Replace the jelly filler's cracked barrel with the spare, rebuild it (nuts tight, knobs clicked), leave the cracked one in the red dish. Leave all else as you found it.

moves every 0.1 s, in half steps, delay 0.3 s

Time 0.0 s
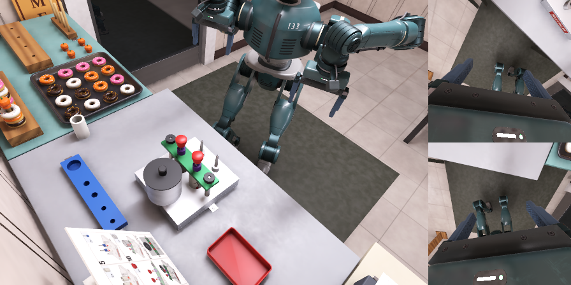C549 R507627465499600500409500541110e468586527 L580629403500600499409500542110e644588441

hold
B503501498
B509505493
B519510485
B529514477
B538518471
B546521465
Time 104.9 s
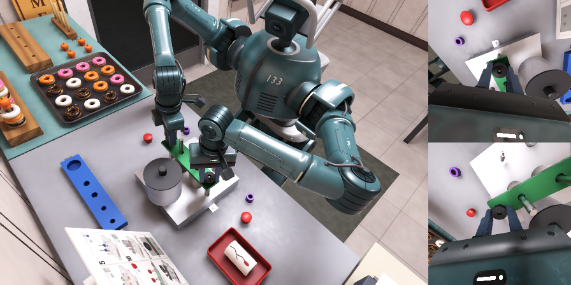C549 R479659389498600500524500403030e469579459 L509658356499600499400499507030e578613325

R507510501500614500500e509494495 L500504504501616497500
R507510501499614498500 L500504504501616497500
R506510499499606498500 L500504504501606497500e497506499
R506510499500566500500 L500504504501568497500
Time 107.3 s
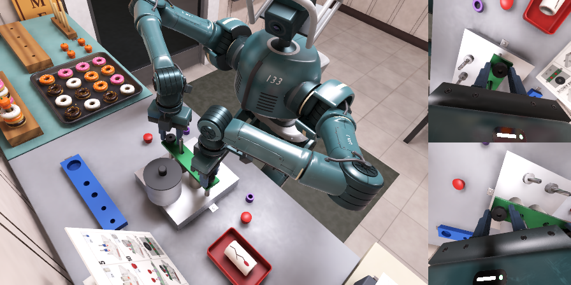C549 R480660389499600500600501494038e458594460 L509658357499600499464499407038e578608326

R500500500500388500500 L500498500500386500500
R500500500500388500500 L500500500500386500500e504480507
R500500500502388499500 L500500500500388500500
R500498500502388499500e492518498 L500500500498388501500
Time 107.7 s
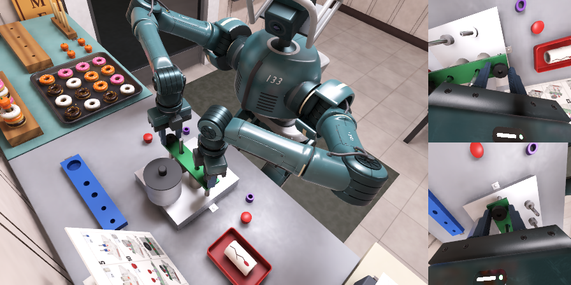C549 R480660389499600500571501570038e455599460 L509658357499600499545500411038e579605327

R500500500500388500500 L502500499500388500500
R500500500500388500500 L500500500500388500500
R500500500500386500500e495518498 L500500500500388500500
R500500500500386500500 L500500500500388500500
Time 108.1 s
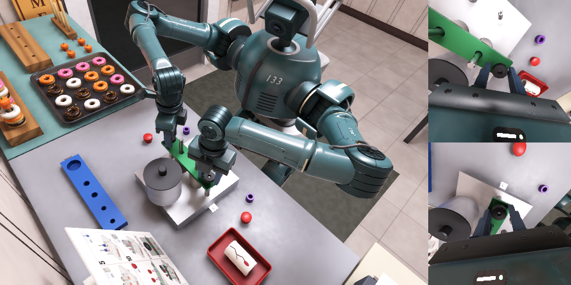C549 R480660389499600500496500600038e453603459 L509658357499600499596501473038e579601329

R500500500500388500500 L500498500500388500500e502474512
R500500500500396500500 L500498500500394500500
R500500500500434500500 L500500500500432500500
R500502500500482500483 L500500500500482500483
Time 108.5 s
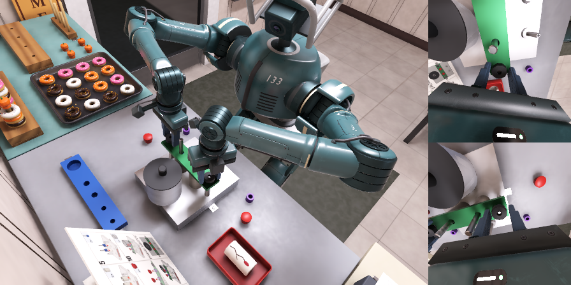C549 R480660389499600500423499564038e452608459 L509658357499600500585501553038e580597331

R500500500500540500500e504488500 L500500500500542500500
R500500500500588500500 L500500500500588500500
R500500500500608500500 L501502502500608500500
R500500500500612500500 L501502502500612500500
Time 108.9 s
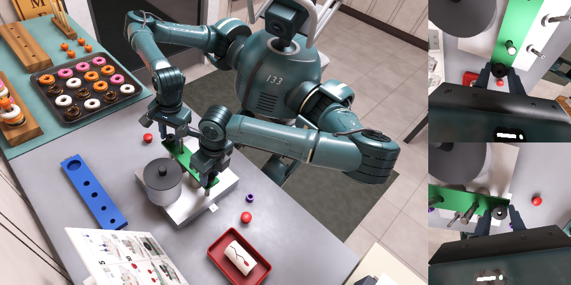C549 R480660389499600500414499550031e451609459 L509658357499600500575501566031e580596331

R500500500500614500500e508476502 L501502502500614500500e496516493
R500500500500614500500 L500502500500614500500
R500500500500612500500 L500502500500612500500
R499500503500612500500 L500502500500612500500
